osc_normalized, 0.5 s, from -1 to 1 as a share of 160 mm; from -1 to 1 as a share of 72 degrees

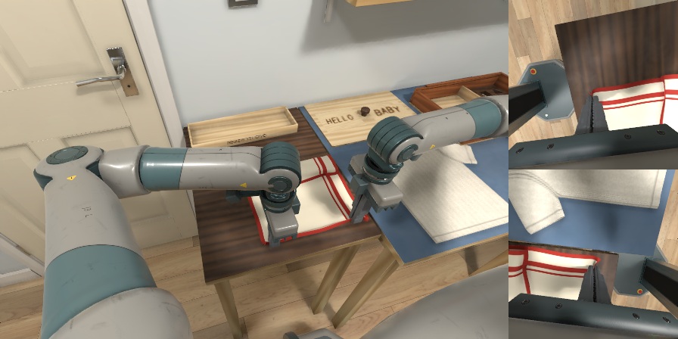R 403 -153 13, 0 0 -100, -100 2 0, 2. L 393 71 13, 1 0 -100, 100 -2 1, 2. Base. Camera 104 182 598, 66 -15 -73, -25 -97 -2

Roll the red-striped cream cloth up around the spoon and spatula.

[0.154, -0.006, 0.323, 0.000, 0.000, 0.000, 1.00, 0.170, 0.010, 0.342, 0.000, 0.000, 0.000, 1.00, 0.000, 0.000, 0.000]
